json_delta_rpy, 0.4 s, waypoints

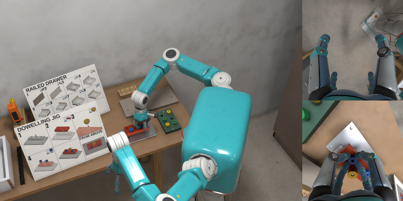R 436 -133 61, 0 0 -100, 71 70 0, 21, tips 0 -16 123, 17 0 123, 0 18 123, -17 0 123. L 310 372 347, 0 0 -100, 0 -100 0, 126, tips 0 73 123, 73 0 123, 0 -73 123, -73 0 123. Base. Camera -104 1069 1560, 26 -66 -70, -94 -32 -5

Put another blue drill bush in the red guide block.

{"right": {"position": {"x": -0.5, "y": 0.0, "z": 35.1}, "rotation": {"roll": 0.0, "pitch": 0.1, "yaw": 0.1}, "grip": 0.29, "thumb": {"thumb_x": 0.0, "thumb_y": -8.0, "thumb_z": -0.2}, "index": {"index_x": 8.7, "index_y": 0.0, "index_z": 0.0}, "middle": {"middle_x": 0.0, "middle_y": 8.7, "middle_z": 0.0}, "ring": {"ring_x": -7.7, "ring_y": 0.0, "ring_z": -0.4}}, "left": {"position": {"x": 0.1, "y": -0.1, "z": 0.1}}}
